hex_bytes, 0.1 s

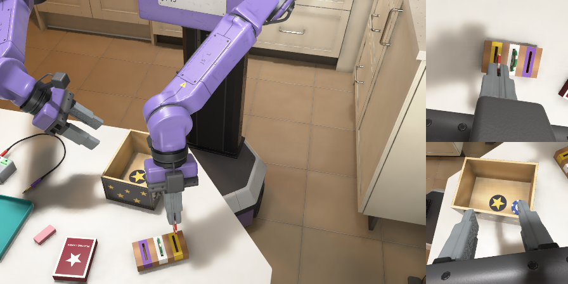R -248 665 686, 71 71 3, 4 0 -100, 52. L -67 729 516, 3 93 -36, -96 -7 -26, 2. Camera 828, 1 71 70, 100 -2 0

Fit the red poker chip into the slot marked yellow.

80080080080080080072C7E980384881880D800FFF
